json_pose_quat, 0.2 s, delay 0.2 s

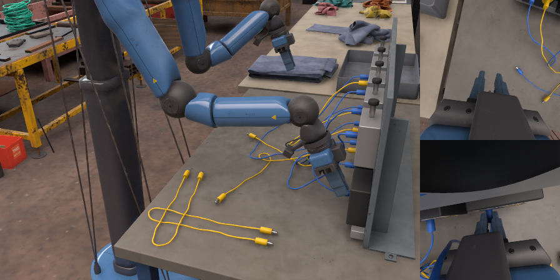R 681 -199 76, 48 0 -88, 1 -100 0, 13. L 409 441 172, 38 3 -93, 8 -100 0, 24. Base. Camera 730 -1136 681, -35 82 -46, 93 37 -4
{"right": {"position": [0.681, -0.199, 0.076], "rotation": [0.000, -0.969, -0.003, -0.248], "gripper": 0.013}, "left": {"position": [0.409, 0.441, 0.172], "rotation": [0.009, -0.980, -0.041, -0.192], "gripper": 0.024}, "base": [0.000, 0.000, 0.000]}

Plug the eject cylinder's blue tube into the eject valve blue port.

{"right": {"position": [0.681, -0.199, 0.077], "gripper": 0.024}}
